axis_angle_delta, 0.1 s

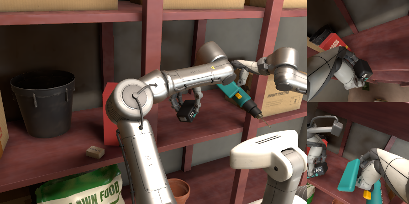R 535 -239 247, 35 33 -88, 92 7 39, 35, tips 14 22 134, 26 74 135, 7 74 135, -11 74 131. L 538 -75 179, -7 -14 -99, -88 -46 13, 50, tips 13 -15 134, 26 -81 135, 7 -82 135, -11 -83 132. Camera -264 486 612, 82 -42 -39, -44 -89 4

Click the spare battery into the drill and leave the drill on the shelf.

right position: -0.1 0.0 0.2; rotation: -1.00 0.06 -0.02 1.0; gripper: 2.1; thumb: 1.0 5.3 -2.7; index: -0.3 -2.8 -1.1; middle: -0.1 -1.4 -0.6; ring: 0.0 -0.6 -0.2
left position: -1.1 -0.9 2.7; rotation: -0.69 0.24 0.68 14.0; gripper: 3.5; thumb: 0.7 -5.4 -2.1; index: -0.3 3.1 -1.0; middle: 0.0 1.7 -0.4; ring: 0.0 0.8 -0.1
